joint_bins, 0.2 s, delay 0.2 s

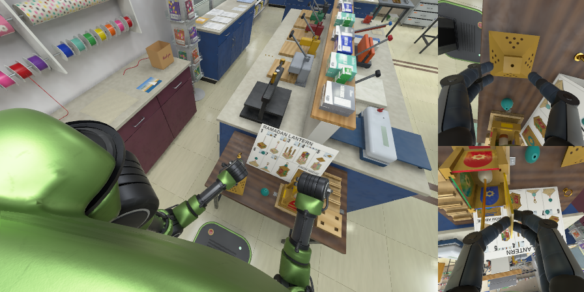R joints -9 -8 131 -37 -98 -87, 476 -215 255, 46 13 -88, -7 99 11, 0, tips 0 -8 144, 12 6 146, -12 6 146. L joints -27 -9 112 -23 -70 -144, 434 84 121, 0 0 -100, 99 13 0, 57, tips 0 37 145, 12 -36 146, -12 -36 146. Torso joints 741. Base. Camera 96 30 934, 50 24 -83, 43 -90 0

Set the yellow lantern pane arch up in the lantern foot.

127 122 116 127 143 140 0 128 128 128 128 128 128 128 128 128 128 128 128 128 128 128 115 128 128 128 128 128 128 128 128 128 128 128 128 128
